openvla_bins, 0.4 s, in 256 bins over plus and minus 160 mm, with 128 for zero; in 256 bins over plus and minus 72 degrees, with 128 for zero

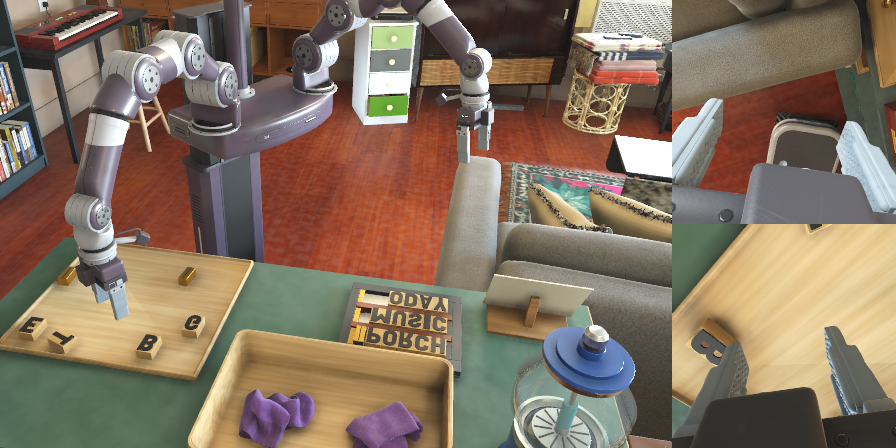R -464 165 1201, -2 84 54, -73 -38 56, 64. L 355 -187 1498, 9 89 45, -64 40 -66, 94. Base. Camera 895, 3 -84 -54

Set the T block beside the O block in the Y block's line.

61 148 116 128 113 118 172 128 128 128 128 128 128 255 128 128 128
